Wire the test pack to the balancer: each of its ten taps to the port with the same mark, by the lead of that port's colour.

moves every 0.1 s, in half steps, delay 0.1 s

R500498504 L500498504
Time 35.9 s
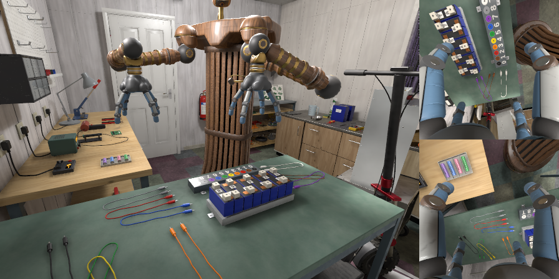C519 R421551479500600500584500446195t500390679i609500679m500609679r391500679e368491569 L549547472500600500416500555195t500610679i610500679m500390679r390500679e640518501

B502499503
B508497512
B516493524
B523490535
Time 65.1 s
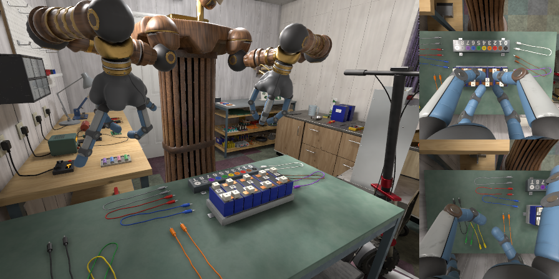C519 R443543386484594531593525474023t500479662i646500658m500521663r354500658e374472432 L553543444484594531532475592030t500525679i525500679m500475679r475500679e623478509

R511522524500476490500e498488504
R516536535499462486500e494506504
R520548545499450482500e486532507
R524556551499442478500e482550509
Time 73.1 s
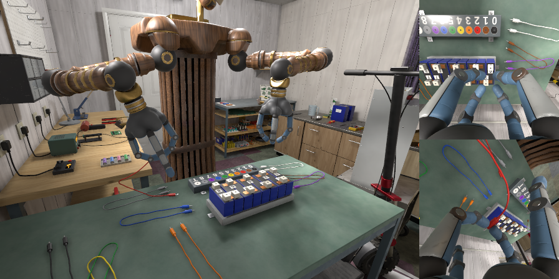C519 R462569408534593514588463531006t500487662i624500674m500513662r376500674e353512457 L570570460500600500530500595030t500525679i525500679m500475679r475500679e642485534

R513418473532558495500
R513418473534558494500
R511420477536556494500e507468482
R509428484534550496500e505462484
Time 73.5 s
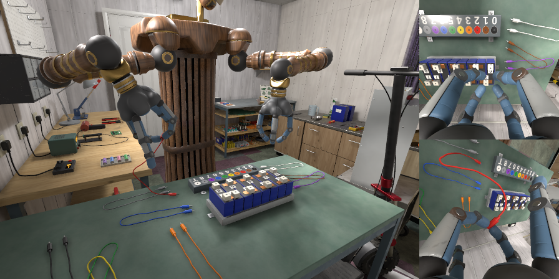C519 R466550402545587519589459480006t500487662i624500674m500513662r376500674e354505454 L570570460500600500530500595030t500525679i525500679m500475679r475500679e642485534

R507434488532544497500e503466488
R508440490528536497500e504474490
R506444492524530497500e504476492
R504446496522528497500e502470494
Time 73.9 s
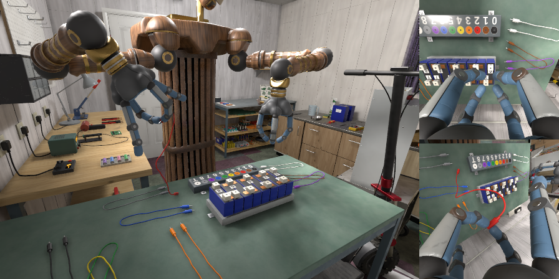C519 R468536398553582523575468442006t500487662i624500674m500513662r376500674e354496452 L570570460500600500530500595030t500525679i525500679m500475679r475500679e642485534

R502446498524528499500
R500446502526530499500
R500444502526530499500
R500446502526528499500
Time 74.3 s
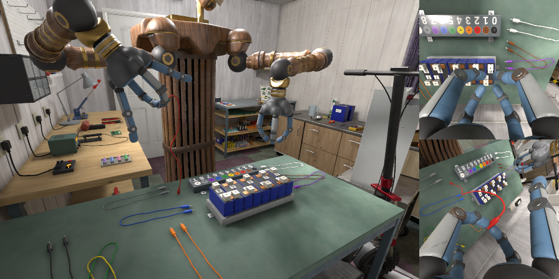C519 R468524397559577525559480422006t500487662i624500674m500513662r376500674e353489452 L570570460500600500530500595030t500525679i525500679m500475679r475500679e642486534

R500446504526526499500e502468498
R500454504524524499500e500466502
R498466502520518499500e502474500
R496482500512510499500e504492496
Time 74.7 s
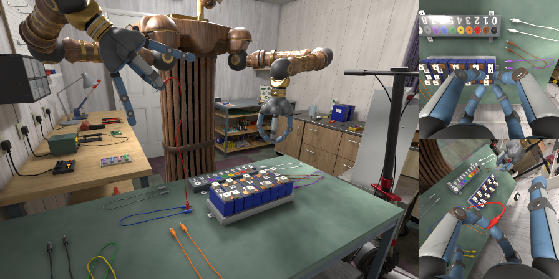C519 R468512397564572527541497409006t500487662i624500674m500513662r376500674e353482453 L570570460500600500530500595030t500525679i525500679m500475679r475500679e642485534

R496490496e504500494
R494498496e504506494
R494498496e504504494
R490498492
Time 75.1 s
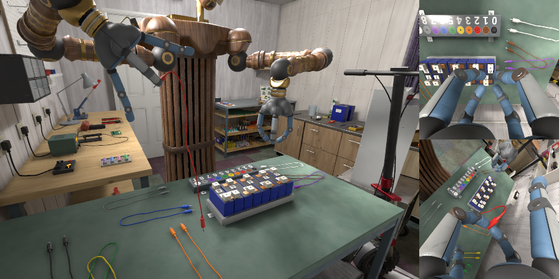C519 R467510396565570528537502407006t500487662i624500674m500513662r376500674e353481453 L570570460500600500530500595030t500525679i525500679m500475679r475500679e642486534

R485498487
R483498483
R481498481
R479498479
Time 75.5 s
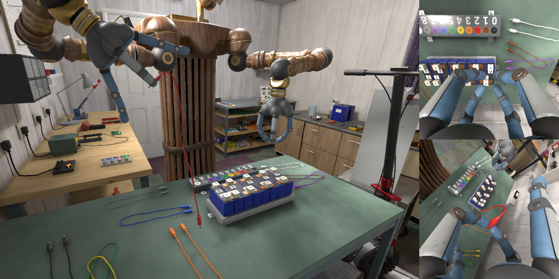C519 R464510392565570528537502407006t500487662i624500674m500513662r376500674e353481452 L570570460500600500530500595030t500525679i525500679m500475679r475500679e642485534

R475498477
R471498471e508496490
R468498465
R466498466
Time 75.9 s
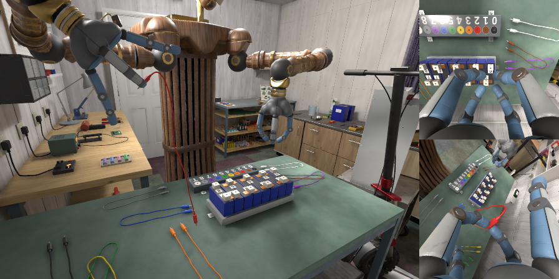C519 R459510386566570528537502407006t500487662i624500674m500513662r376500674e354482451 L570570460500600500530500595030t500525679i525500679m500475679r475500679e642485534

R466498464
R466498464e513494483
R464498466
R464498466498500502500
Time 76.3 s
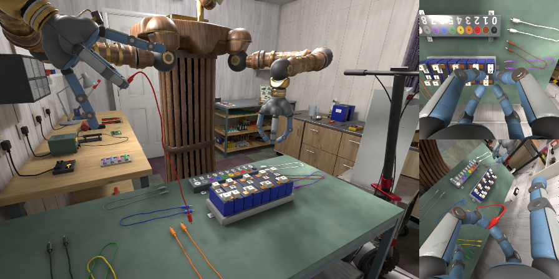C519 R451510377566570528537502407006t500487662i624500674m500513662r376500674e356481448 L570570460500600500530500595030t500525679i525500679m500475679r475500679e642485534

R466498466
R471498469
R477498473e519494477
R479498477e517492481
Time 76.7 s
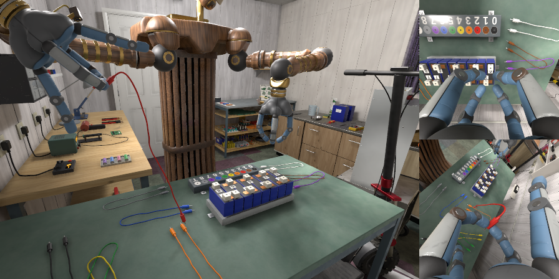C519 R443510368565570528537502407006t500487662i624500674m500513662r376500674e359482444 L570570460500600500530500595030t500525679i525500679m500475679r475500679e642485535

R479496481e515496483
R481496485e515498483
R485496487e515498483
R490498490e513498485
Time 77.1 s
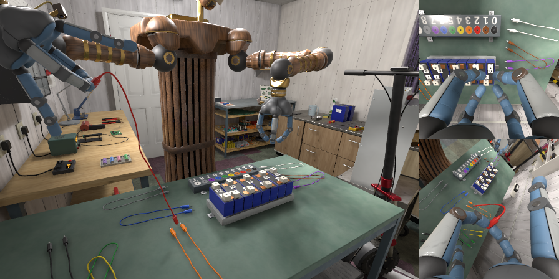C519 R439510363565571528537502407006t500487662i624500674m500513662r376500674e362480442 L570570460500600500530500595030t500525679i525500679m500475679r475500679e642485535

R494498494
R494498496
R494496496
hold
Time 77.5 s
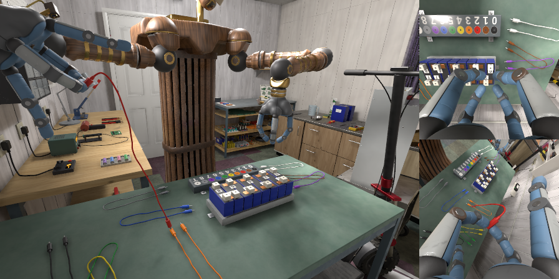C519 R437510360565571528537502407006t500487662i624500674m500513662r376500674e363480440 L570570460500600500530500595030t500525679i525500679m500475679r475500679e642486535

hold
hold
R500498504
hold
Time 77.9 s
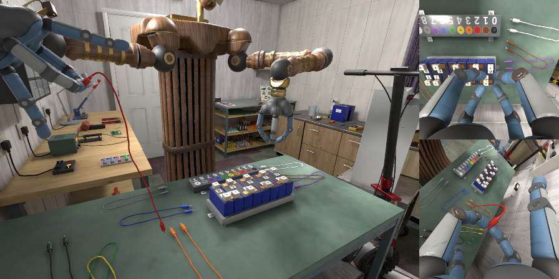C519 R436510360565571528537502407006t500487662i624500674m500513662r376500674e364480440 L570570460500600500530500595030t500525679i525500679m500475679r475500679e642486535

hold
hold
hold
hold
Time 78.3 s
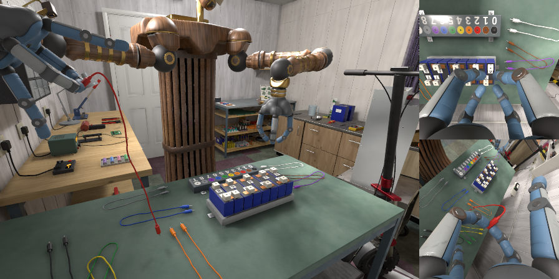C519 R436510360565571528537502407006t500487662i624500674m500513662r376500674e364480440 L570570460500600500530500595030t500525679i525500679m500475679r475500679e642486535

hold
hold
hold
hold
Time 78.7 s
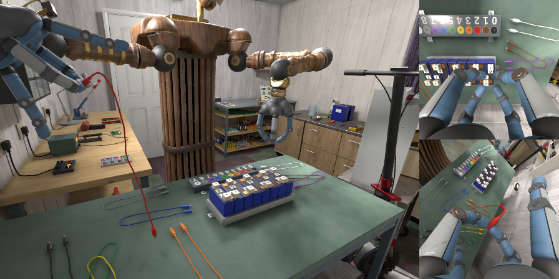C519 R436510360565571528537502407006t500487662i624500674m500513662r376500674e364480440 L570570460500600500530500595030t500525679i525500679m500475679r475500679e642486535

hold
hold
hold
hold
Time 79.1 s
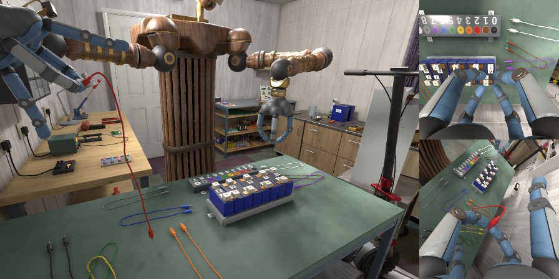C519 R436510360565571528537502407006t500487662i624500674m500513662r376500674e364480440 L570570460500600500530500595030t500525679i525500679m500475679r475500679e642486535

hold
hold
hold
hold
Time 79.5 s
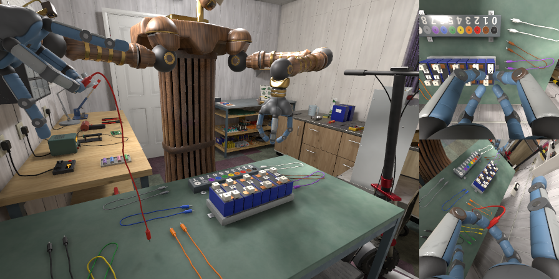C519 R436510360565571528537502407006t500487662i624500674m500513662r376500674e364480440 L570570460500600500530500595030t500525679i525500679m500475679r475500679e642486535

hold
hold
hold
hold
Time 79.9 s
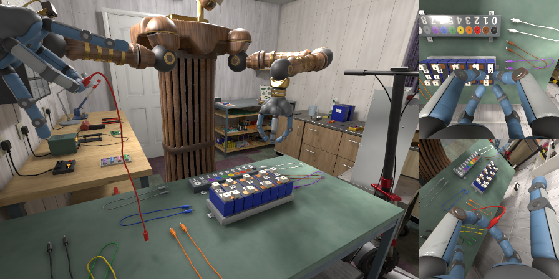C519 R436510360565571528537502407006t500487662i624500674m500513662r376500674e364480440 L570570460500600500530500595030t500525679i525500679m500475679r475500679e642486535

hold
hold
hold
hold
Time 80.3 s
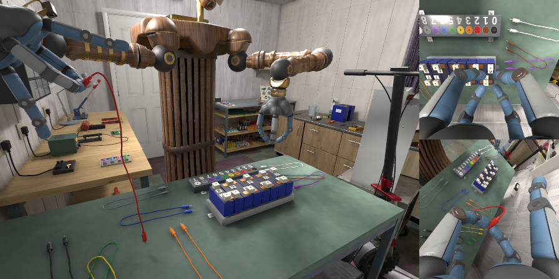C519 R436510360565571528537502407006t500487662i624500674m500513662r376500674e364480440 L570570460500600500530500595030t500525679i525500679m500475679r475500679e642486535

hold
hold
hold
hold
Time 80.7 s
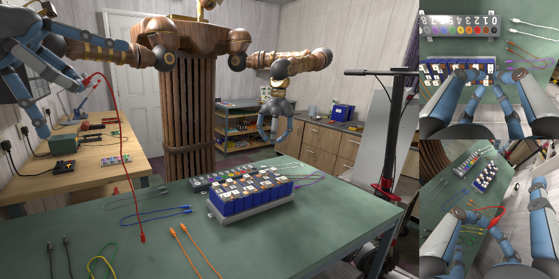C519 R436510360565571528537502407006t500487662i624500674m500513662r376500674e364480440 L570570460500600500530500595030t500525679i525500679m500475679r475500679e642486535

hold
hold
hold
hold
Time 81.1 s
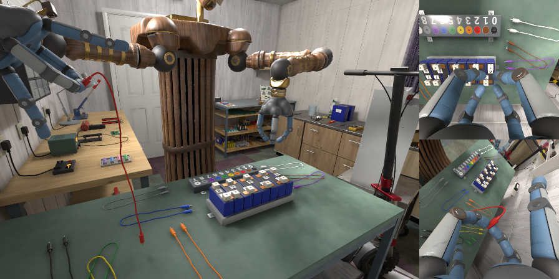C519 R436510360565571528537502407006t500487662i624500674m500513662r376500674e364480440 L570570460500600500530500595030t500525679i525500679m500475679r475500679e642486535

hold
hold
hold
hold
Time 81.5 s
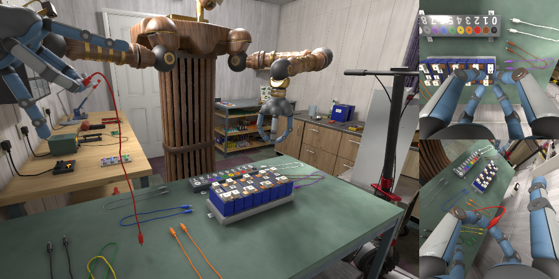C519 R436510360565571528537502407006t500487662i624500674m500513662r376500674e364480440 L570570460500600500530500595030t500525679i525500679m500475679r475500679e642486535

hold
R510516508 L485502489498500504500
R521536511 L469504469494502510500e487516475
R523546511 L450508448493502516500e478530465
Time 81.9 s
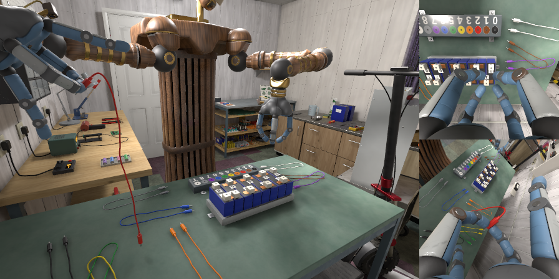C519 R437512360565571528537502407006t500487662i624500674m500513662r376500674e363481440 L569570459499600500530501595030t500525679i525500679m500475679r475500679e642486534

R521548511 L433512433491502520500e472546457
R523548513 L422514424489502525500e468554455
R525548515 L418512418487502527500e462558454
R531564519 L416514418487502527500e456558450
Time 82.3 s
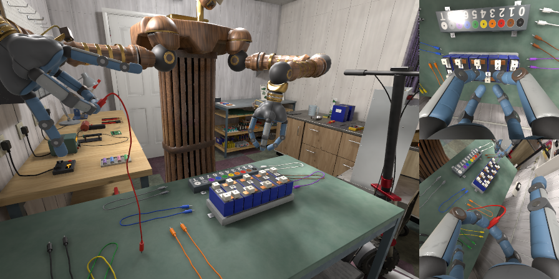C519 R442523362565571528537502407006t500487662i624500674m500513662r376500674e362487441 L555573444484599494531511594030t500525679i525500679m500475679r475500679e636495525

R539582520 L414514418485502527500e454560454
R547594524 L414514416485502527500e450562456
R549600526 L414514416485502527500e446558456
R549604524 L414516416485502527500e440560457
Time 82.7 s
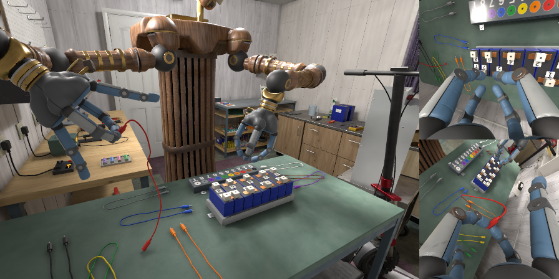C519 R450541366565571528537502407006t500487662i624500674m500513662r376500674e362497442 L536576424465593486529525592030t500525679i525500679m500475679r475500679e626507515

R549604524 L416514416485502527500e436560459
R551602526 L416514414485502527500e430560461
R553600526 L416516418485500527500e426556461
R551588524 L424514425485500523500
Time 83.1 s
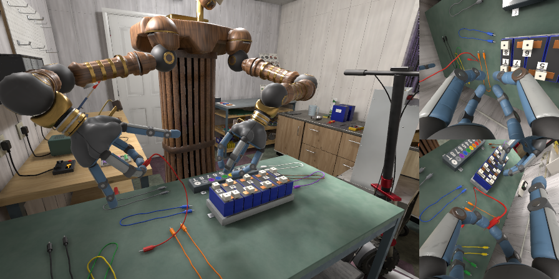C519 R461565371565571528538502407006t500487662i624500674m500513662r376500674e364510443 L516580404448583480525538589030t500525679i525500679m500475679r475500679e613519505

R551574526e522544493 L437510439487500519500
R553562526e524538491 L456506458491498514500
R555558525e526536489 L473502475492498510500
R557558527e528536489 L487498489
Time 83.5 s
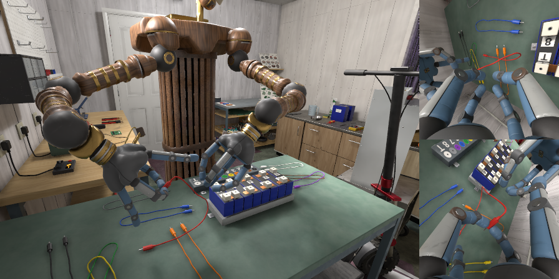C519 R473583376565571528537502407006t500487662i624500674m500513662r376500674e368520442 L502582389437573474520548586030t500525679i525500679m500475679r475500679e600527498

R557554527e528534489
R557536525e525524487
R555516523e523516485
R547490520e517504485
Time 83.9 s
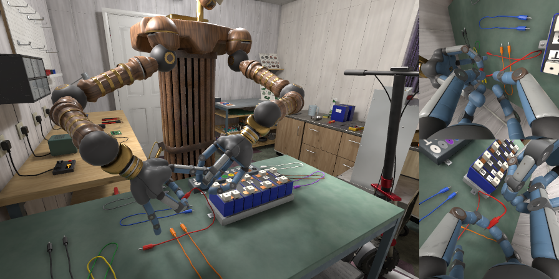C519 R486594381565571528537502407006t500487662i624500674m500513662r376500674e373527441 L501582387435571472518550585030t500525679i525500679m500475679r475500679e598528498

R541472518e513492483
R537464516e511486483
R531466515e511490485
R518476509e510496490
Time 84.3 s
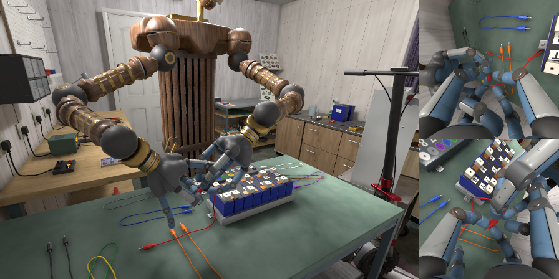C519 R495590385565571528537502407006t500487662i624500674m500513662r376500674e375525438 L500582387435571472518550585030t500525679i525500679m500475679r475500679e598528498

Re508500494
hold
hold
hold
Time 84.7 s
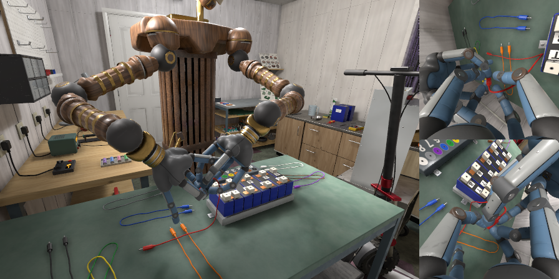C519 R497588386565571528537502407006t500487662i623500675m500513662r376500674e375524437 L501582387435571472518550585030t500525679i525500679m500475679r475500679e598528498

Lt500498500i498500500m500502500r502500500
Lt500495500i495500500m500505500r505500500
hold
Lt500495500i494500500m500505500r505500500
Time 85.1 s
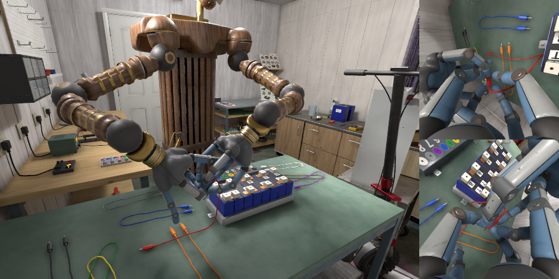C519 R497588386565571528537502407006t500487662i623500675m500513662r376500674e375524437 L501582387435571472518550585027t500523679i523500679m500476679r477500679e598528498

Lt500495500i494500499m500506500r506500500
Lt500495500i493500499m500506500r505500500
Lt500495500i493500499m500506500r506500500
Lt500495500i493500499m500507499r506500499
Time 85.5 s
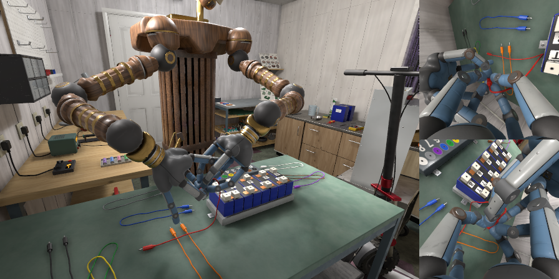C519 R497588386565571528537502407006t500487662i623500675m500513662r376500674e375525437 L500582387435571472518550585015t500517679i519500680m500482680r483500679e598528498

Lt500495500i492501499m500508499r501500499
Lt500500499i492501499m500508499
Lt500501499i491501498m500503498
Li490501497
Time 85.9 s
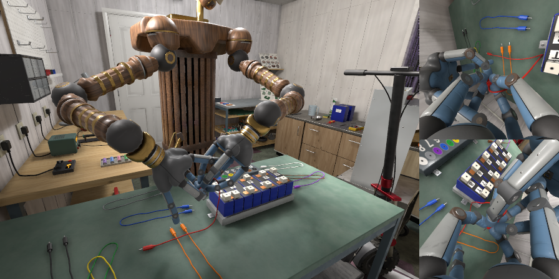C519 R497588386565571528537502407006t500487662i623500675m500513662r376500674e375525437 L501582387435571472518550585009t500514680i516499681m500485681r484500680e598528498

Lt500490496i487501493m499513493r510499495
Lt500483492i478501486m499524487r521499489
Lt500478487i470501478m499532480r529500481
Lm499532479
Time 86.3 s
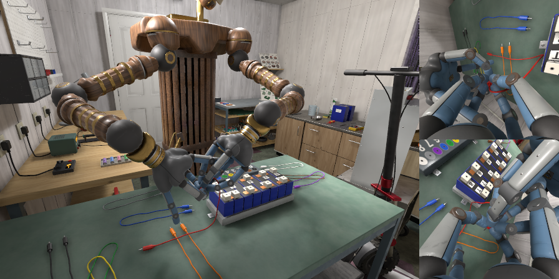C519 R498588386565571528537502407006t500487663i623500675m500513662r376500674e375525437 L500582387435570472518550585007t500513679i512499681m501487680r485500679e598528498

Li472501480
Lm498531479
hold
Rt500508494i506500497m500488492r495500497
Rt500503498i502500499m500495497r498500499
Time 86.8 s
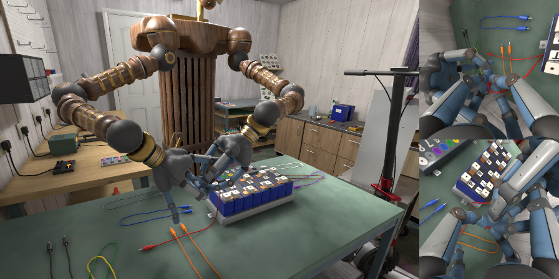C519 R497588386565571528537502407006t500487663i623500675m500513662r376500674e375525437 L500582387435571472518550585006t500512679i512499680m501487680r485500679e598528498

Rt500499500i499500500m500501500r499500500
hold
Rt500498499m500502499
Rt500498499i501500500m500502499r502500501 Li473502481m497531479
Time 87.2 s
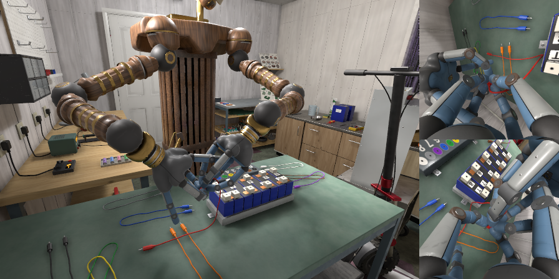C519 R497588386565571528537502407009t500486664i623500675m500515663r376500674e375524437 L500582387435571472518550585006t500512679i511499680m501487680r485500679e598528498

Rt500495499i507500496m500505499r494500497
Rt500493499i514500491m501507500r486500491
Rt500493499i518500487m501508500r482500488
Rt500496500m501504501r484500488
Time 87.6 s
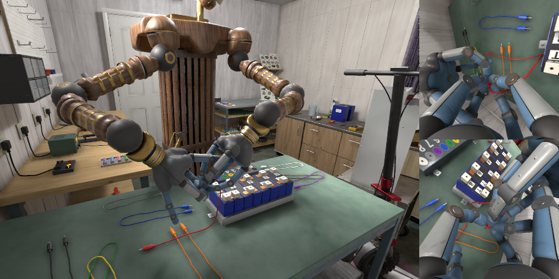C519 R497588386565571528537502407019t500481663i625500674m499519662r372500671e375524437 L501582387435571472518550585006t500513679i511499680m501487680r485500679e598528498

Rt500500501i517500487m500501501
R496500502i525500479m500499501r495500495
R492506500i526500477r497500497 Lt499480488m496531479r528501481
R488510499t500501500i524500478m500499500r497500497
